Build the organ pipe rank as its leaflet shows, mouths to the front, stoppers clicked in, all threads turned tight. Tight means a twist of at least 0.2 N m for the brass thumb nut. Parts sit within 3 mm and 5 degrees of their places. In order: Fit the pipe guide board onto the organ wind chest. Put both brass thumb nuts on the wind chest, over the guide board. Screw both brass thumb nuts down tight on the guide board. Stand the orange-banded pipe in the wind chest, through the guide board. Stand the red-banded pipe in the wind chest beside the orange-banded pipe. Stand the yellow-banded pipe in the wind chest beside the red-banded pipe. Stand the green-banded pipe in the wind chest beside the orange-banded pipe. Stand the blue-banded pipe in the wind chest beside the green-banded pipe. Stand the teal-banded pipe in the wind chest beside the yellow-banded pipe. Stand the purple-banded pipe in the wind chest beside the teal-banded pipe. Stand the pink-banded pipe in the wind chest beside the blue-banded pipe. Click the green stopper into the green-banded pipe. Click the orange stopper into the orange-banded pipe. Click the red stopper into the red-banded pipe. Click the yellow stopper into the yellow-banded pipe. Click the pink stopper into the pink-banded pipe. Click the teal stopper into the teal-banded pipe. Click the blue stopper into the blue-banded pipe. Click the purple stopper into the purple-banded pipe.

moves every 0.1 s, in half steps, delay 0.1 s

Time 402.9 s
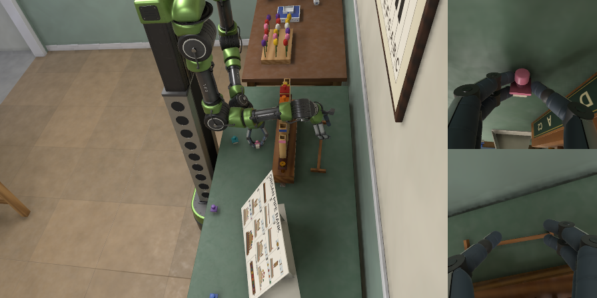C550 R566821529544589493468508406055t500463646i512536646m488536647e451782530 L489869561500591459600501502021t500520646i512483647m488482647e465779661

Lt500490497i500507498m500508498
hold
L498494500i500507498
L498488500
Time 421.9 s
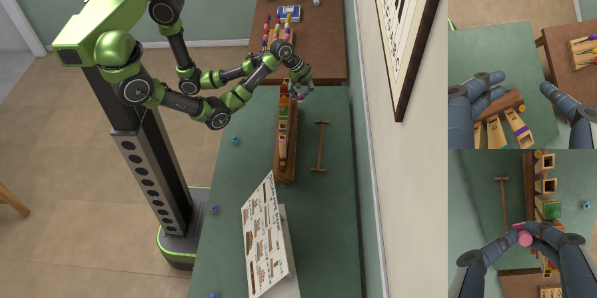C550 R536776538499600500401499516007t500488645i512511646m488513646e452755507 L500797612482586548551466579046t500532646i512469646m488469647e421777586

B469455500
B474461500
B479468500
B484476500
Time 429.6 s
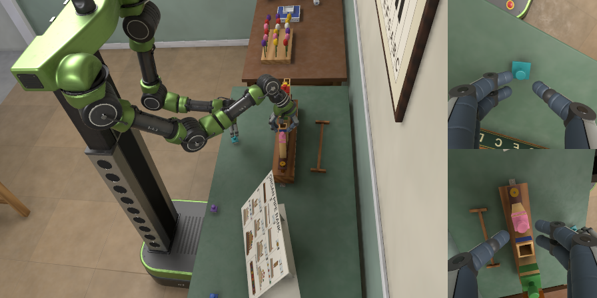C550 R517798518489599501403489521034t500474645i512525647m488525647e430756482 L459854573500600500481500598026t500522646i512479646m488479647e380776565

hold
R498488498 L498518498
R492478491500502500500t500504500i500496500m500496500 L498534498
R471480458498512500500t500502499i500498499m500498499 L498546498500498500500
R442494421496524503500t500506499i500495499m500495499 L500542498
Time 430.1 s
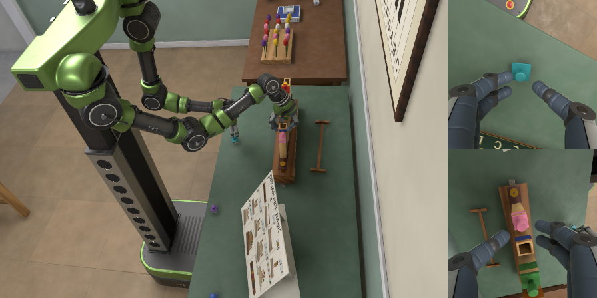C550 R517796517489599501403489521033t500475645i512524647m488524647e430756482 L459857573500600500481500598026t500522646i512479646m488479647e380776565

R419504390496534503500t500501500i500499500m500499500 L498536498
R411508379496536503500t500504499i500496499m500496499 L497528496t500495500i500504500m500505500
R408510378496538503500t500500501i500499500m500499500 L497520496t500494500
R410514377494538503500t500504499i500496499m500496499 L498514498t500494500i500505500m500505500
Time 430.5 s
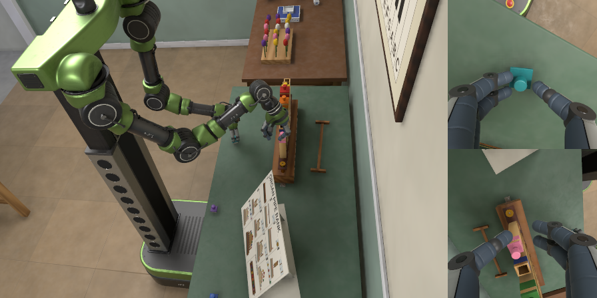C550 R506796502489599501408489537025t500478645i512521646m488521646e421764474 L459864573500600500480500598025t500522646i512480646m488480647e383777565

R414522377494538503500t500500501i500500501m500500501 Lt500494500i500505500m500506500
R420528376494538503500t500498501i500501501m500501501 Li500505500
R424538375496536503500i500502501m500502501 Lt500498499i500501500m500502499
R430544374496536503500 Lt500495497i500502498m500504498
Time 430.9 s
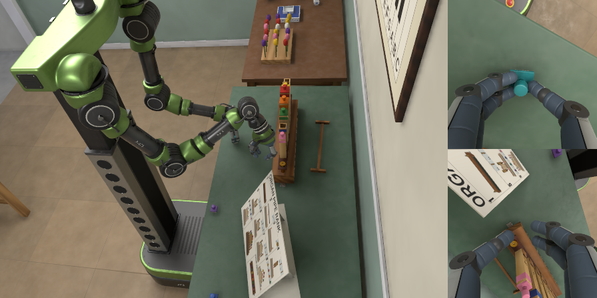C550 R492799482488599502418489556023t500480645i512520646m488520646e408772465 L459865573500600500480500598012t500515646i512486647m488485647e384777565

R434554375496536503500 Lt500491495i500505497m500506497
R439558377496534503500 Lt500491496i500506497m500507497
R441562378498534502500 L500494498i500506498
R443564378498534500500 L500486500
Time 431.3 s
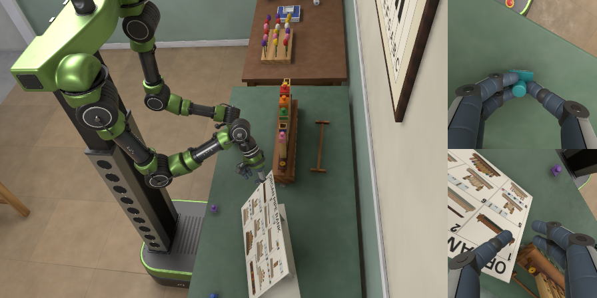C550 R481808461487599503432489572025t500478646i512520647m488520647e395776458 L459866573500600500480500598009t500513644i512486645m488487646e384777565

R441564378496534501500 L500474500m500506498
R441564378496534499500 L500466502500496498500
R439562378496534499500 L513464508497476492500
R437562381496534499500 L529466515491454485500
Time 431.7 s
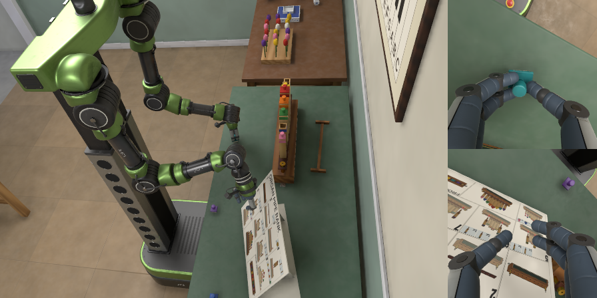C550 R472819440487599505448489584026t500478646i512520647m488520647e385777454 L460862573500600500480500598009t500513644i512487645m488487646e383777565

R437562381494534499500 L540466522489438482500
R437562381493534497500 L544466523488432480500
R437562381493534495500 L545466525488430480500
R435560381493534495500 L545468525488430480500
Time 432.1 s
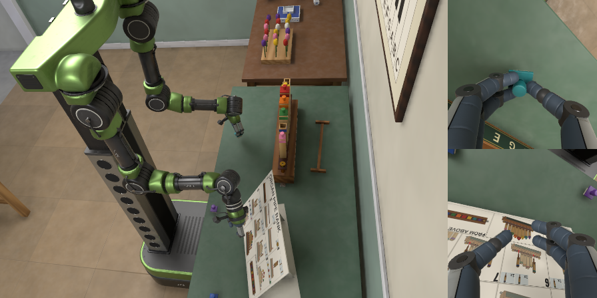C550 R461829420489599505466491593026t500478646i512520647m488520647e378777454 L466857575510599496452508587009t500513644i512487645m488487646e385777564

R431560382493534495500 L547468525486430480500
R431560382493534495500 L547468525486430480500
R431560382493534493500 L547468525486432478500
R432560384493534493500 L545468525488432478500
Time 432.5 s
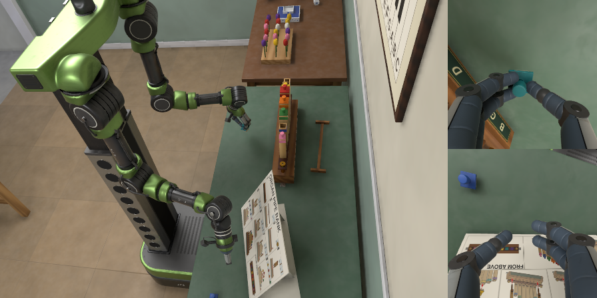C550 R450840400493600505485494599026t500478646i512520647m488520647e376777455 L474851579524597496423522560009t500513644i512487645m488487646e390777563

R435554389493532493500 L545468525488432478500
R440550399493530493500 L545468525486430480500
R449542415493524493500 L545466525485430480500
R458532432493518495500 L543466525485430480500
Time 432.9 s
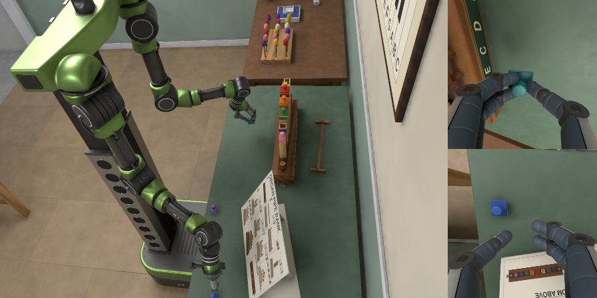C550 R440850381497600503504497600026t500478646i512520647m488520647e378777453 L482846584537593501410536523009t500513644i512487645m488487646e393777563

R475518458493512497500 L543462525485430480500
R486508480 L540460524485430482500
R495502495498502500500 L539456524485430482500
L539454524485430484500
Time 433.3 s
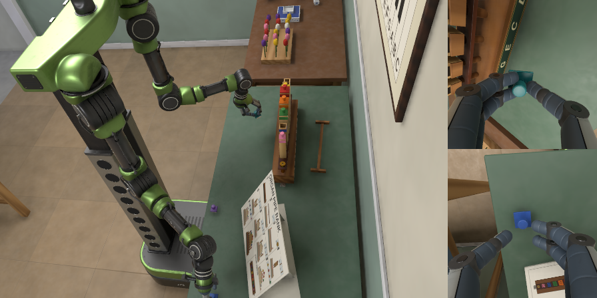C550 R434854372500600500513500599026t500478646i512520647m488520647e380777451 L490840588545589510413546482009t500513644i512487645m488487646e397777564

R500498500 L537452524484430487500
R500498500 L536448522482430487500
L534446521482428489500
L532442521482428491500
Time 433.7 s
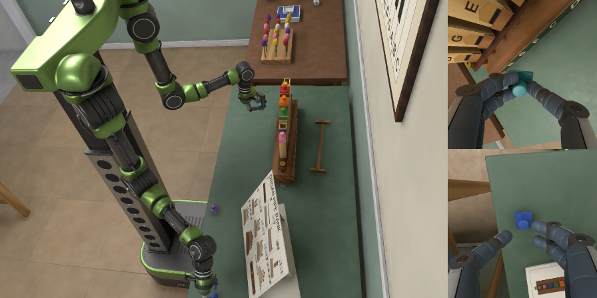C550 R434854372499600500513500599026t500478646i512520647m488520647e380777451 L497831592545586522435549441009t500513644i512487645m488487646e402777565

L530438521483428495500
L530436519481430495500
L529434517481430497500
L529432517481428497500
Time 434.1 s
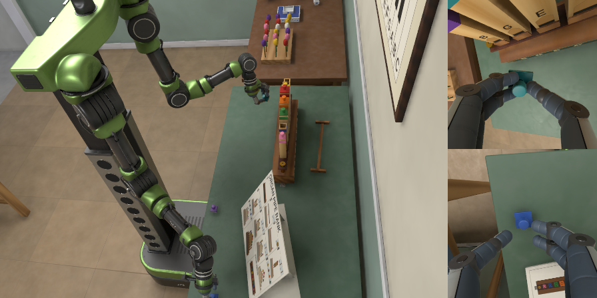C550 R434854372499600500513500599026t500478646i512520647m488520647e380777451 L502822596538587530463544418009t500513644i512487645m488487646e406777567

L527430518482428499500
L527430518482428499500
L527430516479428497500
L529432515479428497500
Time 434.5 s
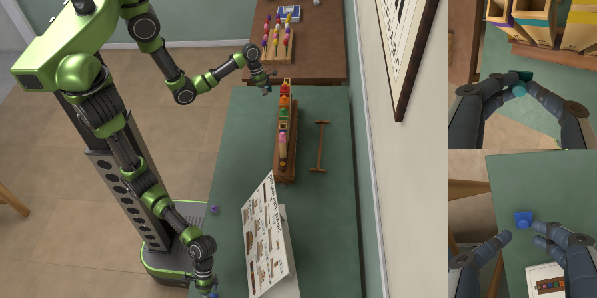C550 R434854372499600500513500599026t500478646i512520647m488520647e380777451 L507811599525591534501535406009t500513644i512487645m488487646e414775570

L529434513479428497500
L530438509479430497500
L531444505479430497500
L533450503479430497500
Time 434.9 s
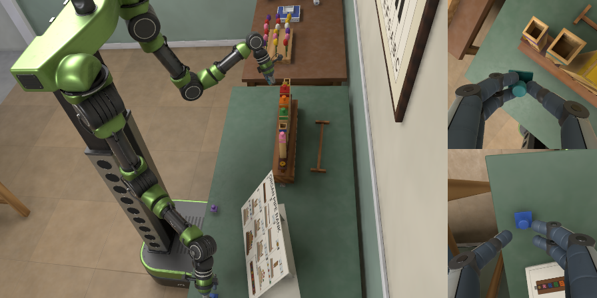C550 R434854372499600500513500599026t500478646i512520647m488520647e380777451 L512800601513594531541523412009t500513644i512487645m488487646e422773573

L536458498479428497500
L539464493477430498500
L542474487477430496500
L544482484475432496500
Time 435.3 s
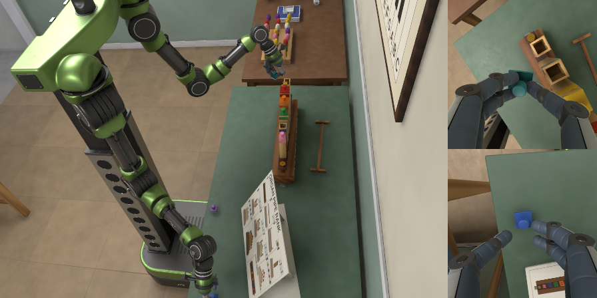C550 R434854372499600500513500599026t500478646i512520647m488520647e380777451 L518792600502598522574513434009t500513644i512487645m488487646e429770575

L544492482477434496500
L541500481477440496500
L537506482481448497500
L530510483483458497500
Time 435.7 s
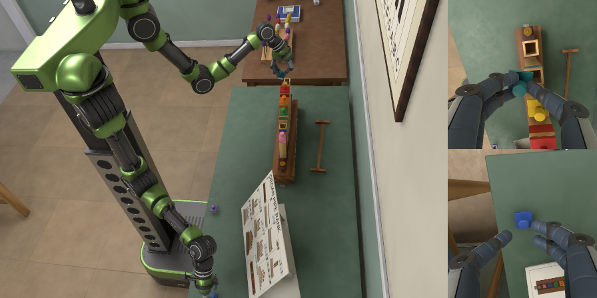C550 R434854372499600500513500599026t500478646i512520647m488520647e380777451 L527791597498600506595504469009t500513644i512487645m488487646e435768576

L518506489489474498500
hold
L502500498
hold
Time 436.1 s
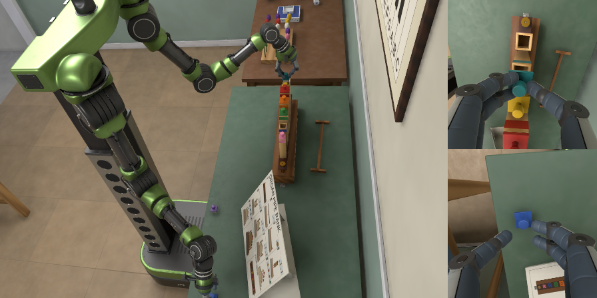C550 R434854372499600500513500599026t500478646i512520647m488520647e380777451 L530792595498600500599502483009t500513644i512487645m488487646e436767575

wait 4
R500500500
hold
hold
hold
L496508501498498500500
L496518503494496501500
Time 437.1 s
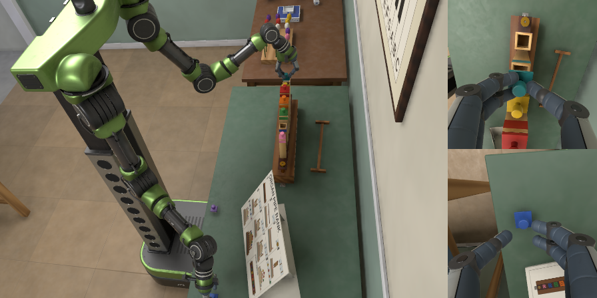C550 R435854372499600500513500599026t500478646i512520647m488520647e380777451 L530792595499600500599501483009t500513644i512487645m488487646e436767575

L496524503
L498520502
L498516500
L498512500
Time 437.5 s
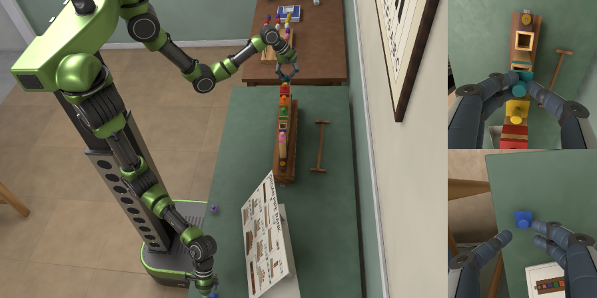C550 R435854372499600500513500599026t500478646i512520647m488520647e380777451 L530796595498600497599501485009t500513644i512487645m488487646e435768576

L498512500
L498510500
hold
hold
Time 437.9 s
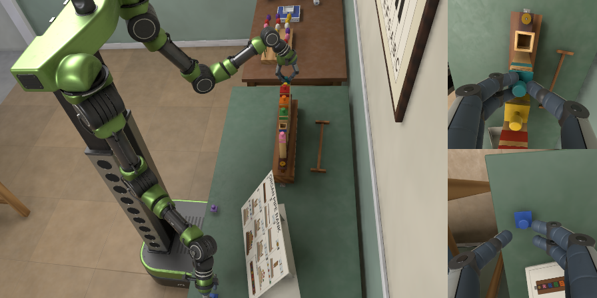C550 R435854372499600500513500599026t500478646i512520647m488520647e380777451 L530798595498600497599501485009t500513644i512487645m488487646e435768575

hold
hold
L498506500
L498512500
L496520499
